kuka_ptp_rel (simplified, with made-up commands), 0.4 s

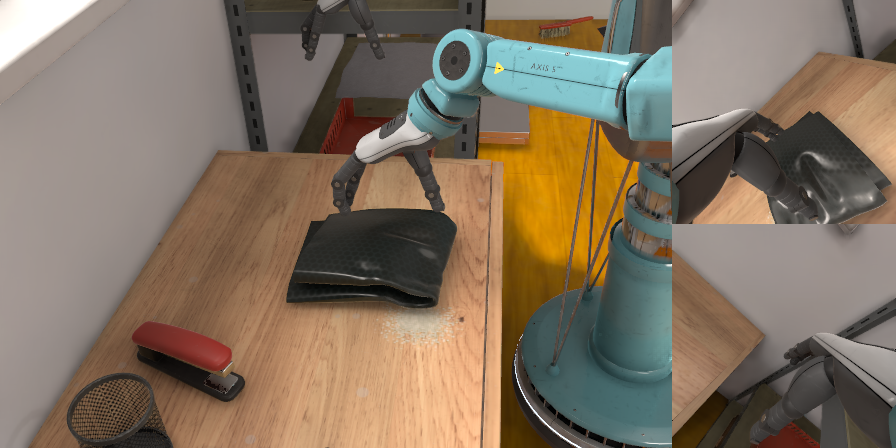R joints 87 5 -80 83 42 -88 75, 566 42 961, 0 0 -100, 100 0 0, 96, tips 15 -12 123, 21 106 124, 4 106 125. L joints 26 84 -31 124 53 -56 47, 444 378 901, -3 0 -100, -100 0 3, 96, tips 15 12 123, 22 -106 124, 4 -106 125. Torso joints 281. Camera 333 1090 1411, 20 -78 -60, -98 -20 -8

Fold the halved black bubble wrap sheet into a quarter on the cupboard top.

L: PTP_REL {A1 -4.77, A2 8.15, A3 -2.36, A4 3.58, A5 -3.65, A6 10.41, A7 5.54}
L: GRIP(66.9)
L: SET_thumb({thumb_x 0.4, thumb_y -20.5, thumb_z 1.6})
L: SET_index({index_x -0.4, index_y 22.0, index_z 1.4})
L: SET_middle({middle_x 0.1, middle_y 16.8, middle_z 0.0})
